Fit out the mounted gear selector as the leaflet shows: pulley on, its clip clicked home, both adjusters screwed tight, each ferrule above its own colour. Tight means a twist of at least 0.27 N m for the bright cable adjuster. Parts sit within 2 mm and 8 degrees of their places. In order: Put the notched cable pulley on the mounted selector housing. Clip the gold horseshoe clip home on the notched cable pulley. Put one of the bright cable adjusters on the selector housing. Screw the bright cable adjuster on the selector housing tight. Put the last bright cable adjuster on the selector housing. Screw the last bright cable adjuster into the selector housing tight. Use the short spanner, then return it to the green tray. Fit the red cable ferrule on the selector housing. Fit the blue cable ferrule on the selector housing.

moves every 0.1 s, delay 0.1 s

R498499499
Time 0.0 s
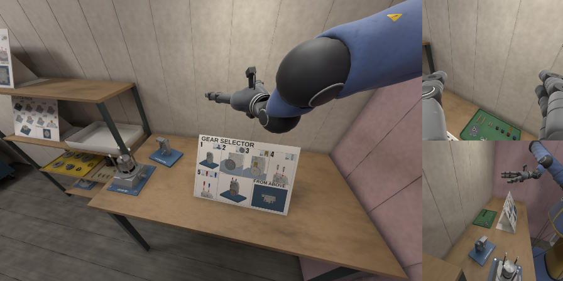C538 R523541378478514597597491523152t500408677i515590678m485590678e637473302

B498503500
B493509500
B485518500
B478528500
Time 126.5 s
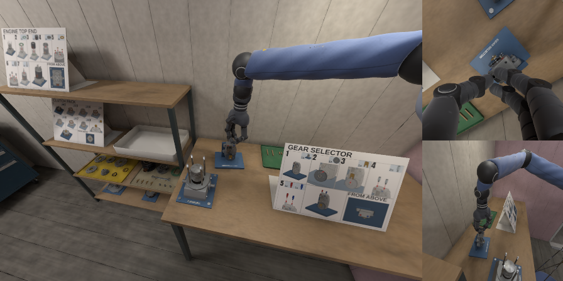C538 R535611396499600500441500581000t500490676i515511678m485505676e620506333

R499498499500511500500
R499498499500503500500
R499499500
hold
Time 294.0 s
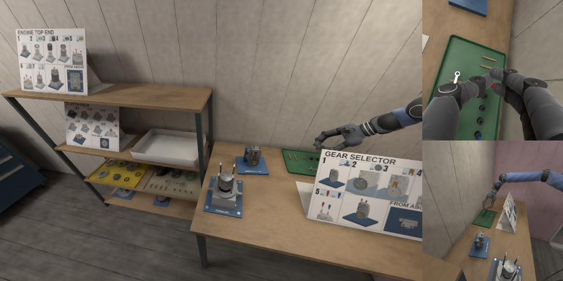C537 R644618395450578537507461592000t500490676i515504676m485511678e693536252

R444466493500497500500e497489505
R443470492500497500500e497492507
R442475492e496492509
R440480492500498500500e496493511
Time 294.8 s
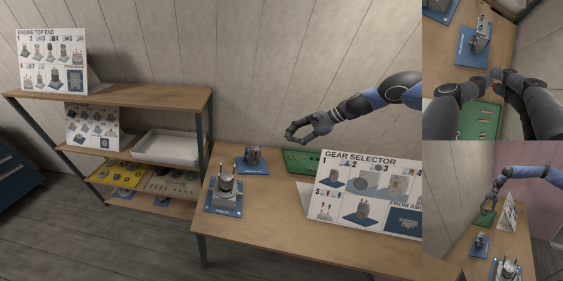C537 R596601388449579534500461592000t500490676i515504676m485511678e690527260

R439501491501497500500e490498525
R442503492500497500500e489499527
R453505496500498500500e490502525
R467506501e492503520
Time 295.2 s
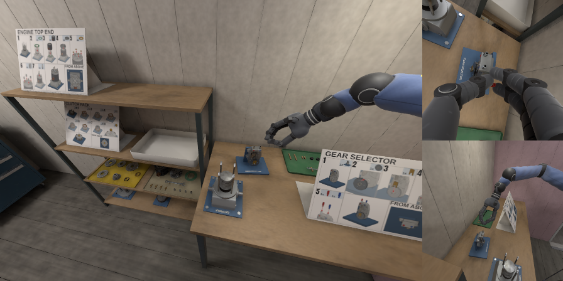C538 R572602385448579532496461592000t500490676i515504676m485511678e685525271

R483504501
R494501500
R499498499
hold
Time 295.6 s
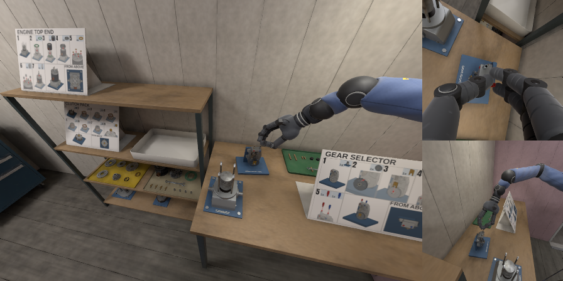C538 R566604385448579532496460592000t500490676i515504676m485511678e683525277

R497499499
R490499499
R482499497501500499500
R478500496
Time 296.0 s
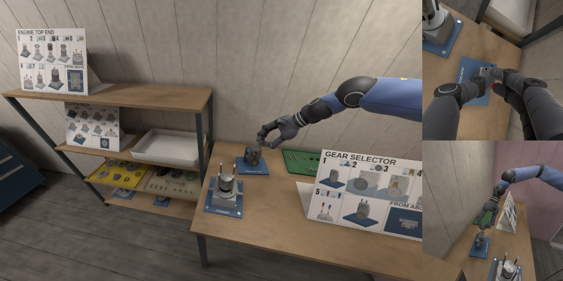C538 R563604385448579532496460592000t500490676i515504676m485511678e682525278

R478501496
R485503497
R492504499e497500504
R496503499e499500501
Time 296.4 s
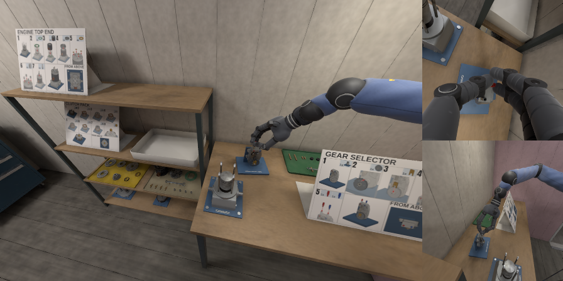C538 R557605384449579533496460591000t500490676i515504676m485511678e680525283

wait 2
Rm500492497
hold
R499500499
R499502499
R499503499500500499500
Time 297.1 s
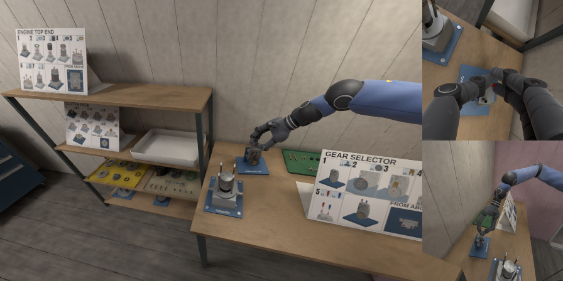C538 R556606384449579533496460591000t500490676i515504676m485511678e679525283

R499503499
hold
hold
hold
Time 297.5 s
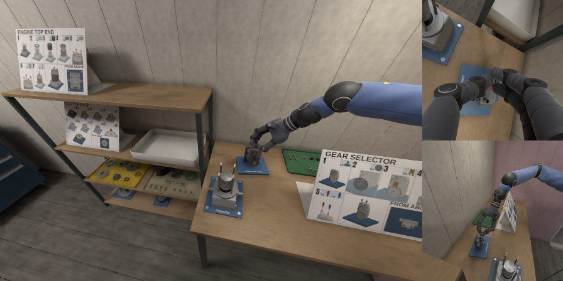C538 R556608384449580533496460591000t500490676i515504676m485511678e679526283

R499501499
R499503499
hold
hold
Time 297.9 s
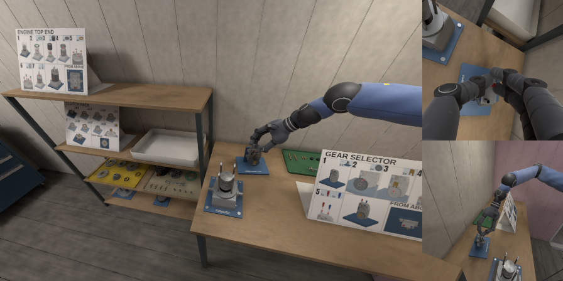C538 R556609384449580533496460591000t500490676i515504676m485511678e679526284

hold
Rt500503499i500499500m500496499
Rt500501500i500499500m500499500
Rt500498500i500502500m500501500
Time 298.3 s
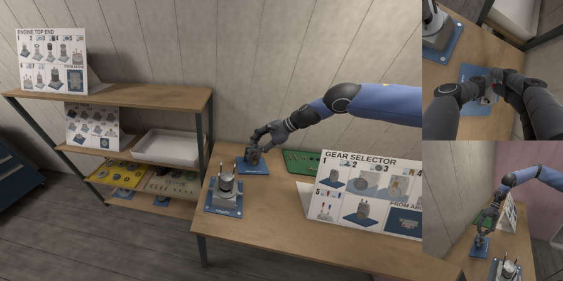C538 R556609384449580533496460591000t500490676i515504676m485511678e679526283

Rt500497500i500503500m500503500
Rt500496500i500505500m500504500
Rt500492500i500510501m500507500
Ri500510501m500505500
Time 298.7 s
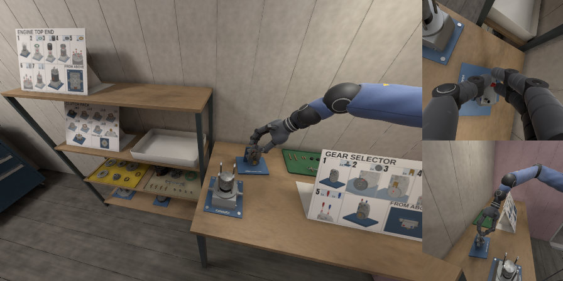C538 R556609384449580533496460591000t500487676i515507677m485514678e679526283

Ri500508501m500503500
Ri500505501
hold
R501497498
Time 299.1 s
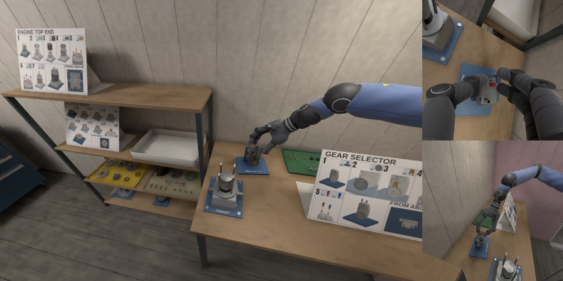C538 R556609384449580533496460591014t500481676i515516678m485518678e679526283

R506492495
R512486492
R516483489
R514487491
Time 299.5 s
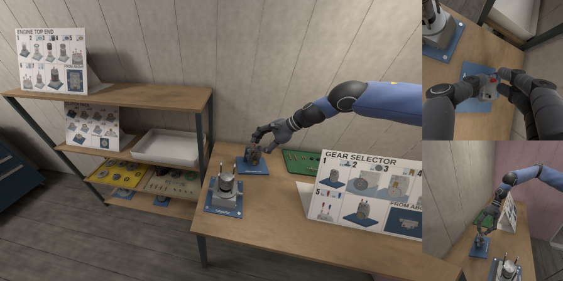C538 R559606382449580533496460591015t500481676i515517678m485518678e681526280

R507494495
hold
R498499500
hold
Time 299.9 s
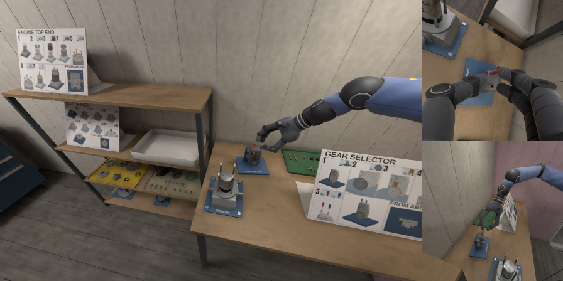C537 R563603380449580533496460591015t500481676i515517678m485518678e683525276

R503494500
R513487501e504497489
R528485503500501500500e508497480
R546489505500502501500e512503471
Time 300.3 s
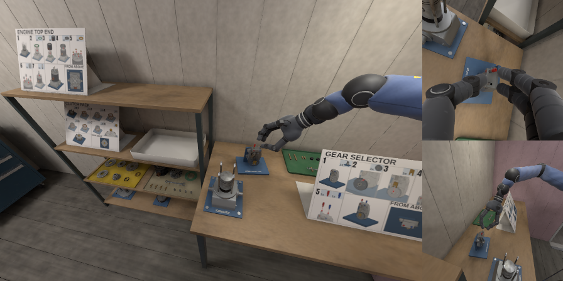C538 R566601381449580533496460591015t500480676i515517678m485518678e684524274

R559495506499502501500e514506467
R562497507499502500500
R561498508500502500500
R561501508500502500500e509508476
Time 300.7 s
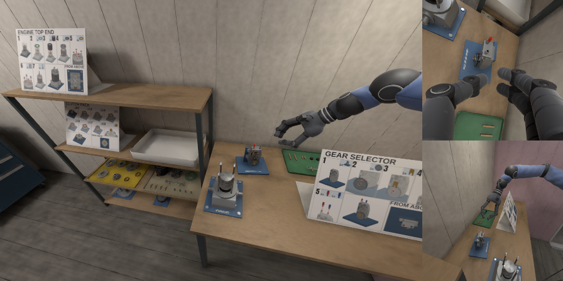C537 R588598384449579533499460592015t500480676i515517678m485518678e689525261

R560504507499502500500e508506479
R561508507499503500500e506507483
R560514506e505510487
R558518507500502500500e504510491
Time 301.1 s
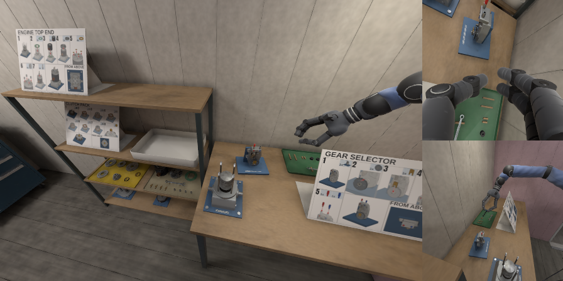C537 R615600387449579534502461592015t500481676i515517678m485518678e692528252

R556522507500503500500e503510494
R555526506e502511498
R553529506500502499500e501512502
R553532506499503499500e501512504
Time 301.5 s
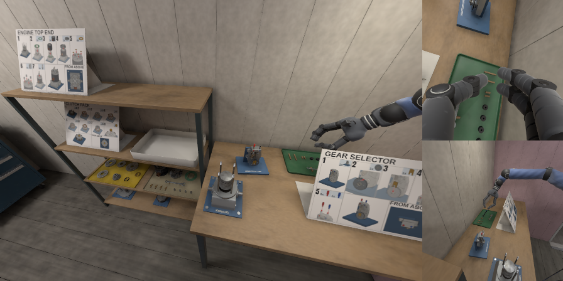C537 R639610390449578535505462592015t500481676i515517678m485518678e694532249

R551533506e500510507
R551534506500502500500e499510510
R549533506500502500500
R548533505500503499500
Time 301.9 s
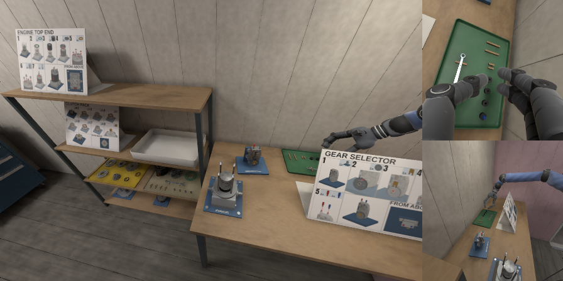C537 R662624393449578536507463592015t500481676i515517678m485518678e693536252

R539531504500502499500
R526528502
R512519501500501499500
R503508500
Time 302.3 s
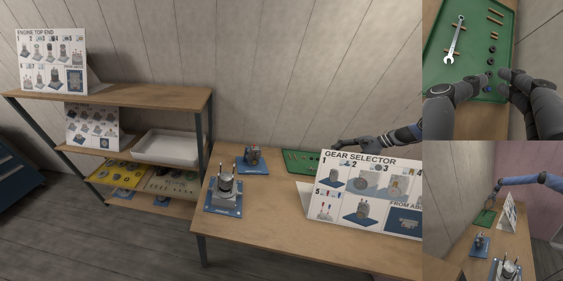C538 R679638395450578536509463593015t500481676i515517678m485518678e692542257

hold
hold
hold
R498505503
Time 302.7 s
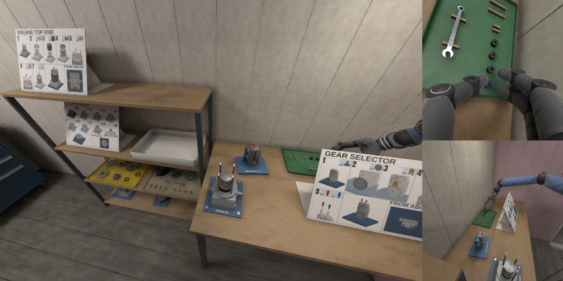C537 R680641395451579537510463592015t500480676i515517678m485518678e692543258

R497512505
R497513504
R499508501
R499503498e499501504
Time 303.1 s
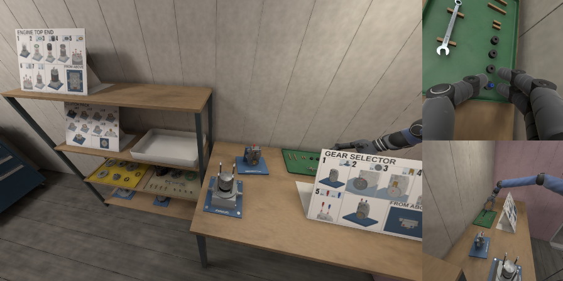C538 R680645397451579536510463593015t500480676i515517678m485518678e692545260

R498500498
hold
Rt500503500i500496500m500495500
Rt500504500i500495500
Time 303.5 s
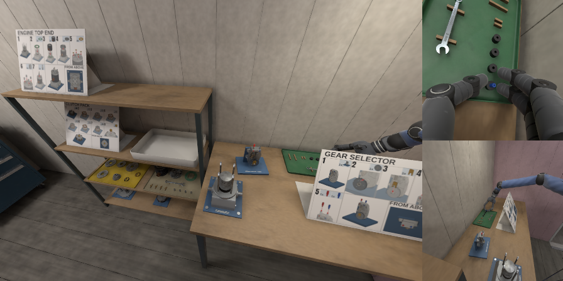C537 R680647397451579537510463592015t500480676i515517678m485518678e692545260

Ri500495500m500495500
Rt500504501i500495500m500494500
Rt500504500i500495500m500495500
Rt500505500i500495500m500498500
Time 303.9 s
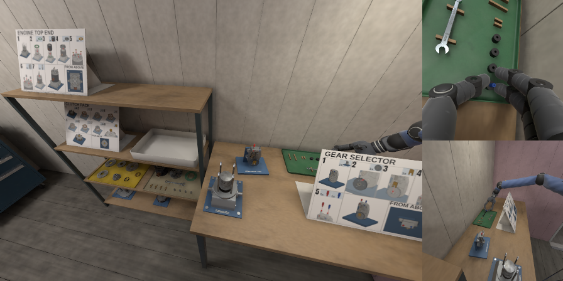C538 R680647397451579537510463592006t500485676i515512678m485513678e692545260

Rt500505500i500496500m500500499
Rt500501500i500499500m500497499
Rt500502499i500498499m500494498
Rt500504497i500497498m500492497
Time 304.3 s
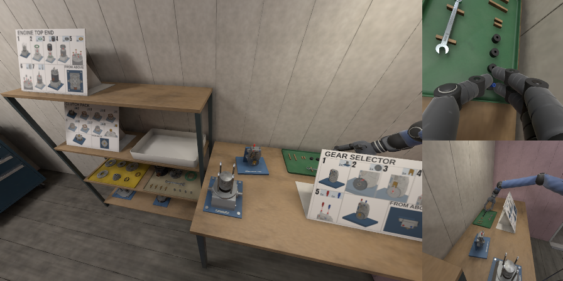C538 R680647397451579537510463592000t500489677i515508678m485513679e692545260

Rt500505497i500496498m500492497
R499498499t500506497i500496498m500491497
R499496499t500505498m500492497
R499493499t500502499i500500501m500494498
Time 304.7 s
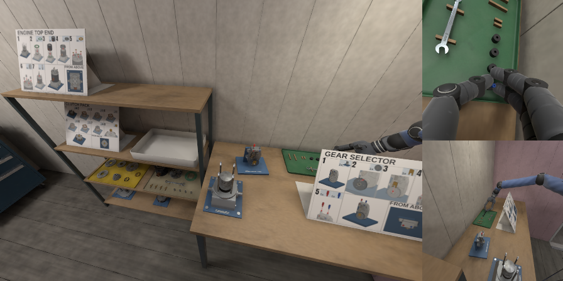C538 R680647397451579537510463592000t500490675i515505677m485511678e692545260

R499490499t500501500i500501501m500495499
R499487499
R499483500
R499482500t500503499
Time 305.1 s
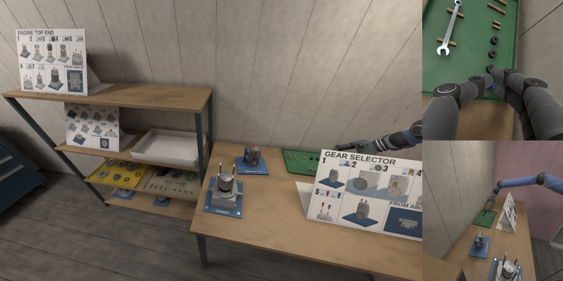C538 R680644397451579537510463592000t500489676i515505677m485510679e692544259

R498487499
hold
hold
hold
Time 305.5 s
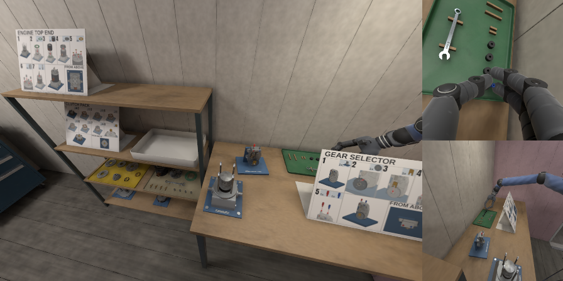C537 R680639397451579537510463592000t500489676i515505677m485510679e692542259

R487489498500501500500
R473479495500502500500
R459468493500503499500e504491483
R453463492499504499500
